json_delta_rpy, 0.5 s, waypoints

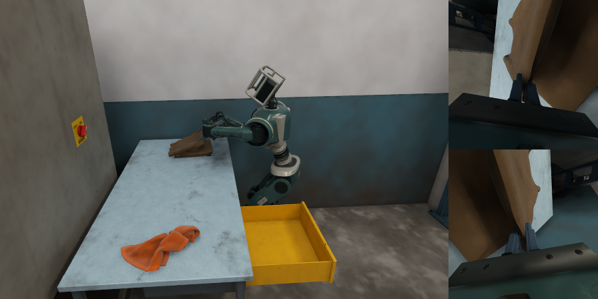R 626 -132 908, 69 42 -59, 51 30 81, 11. L 538 15 908, 70 40 -59, -50 -31 -81, 7. Base. Camera -371 1716 1686, 36 -84 -41, -92 -39 -1

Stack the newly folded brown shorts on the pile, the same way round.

{"right": {"position": {"x": -42.0, "y": -24.0, "z": -42.0}, "rotation": {"roll": 0.0, "pitch": -0.8, "yaw": -0.8}, "grip": 0.07}, "left": {"position": {"x": -42.0, "y": -24.0, "z": -42.0}, "rotation": {"roll": 0.3, "pitch": 0.1, "yaw": -0.2}, "grip": 0.07}, "base": {"forward": -0.2, "left": 0.5, "turn_left": 0.0}}
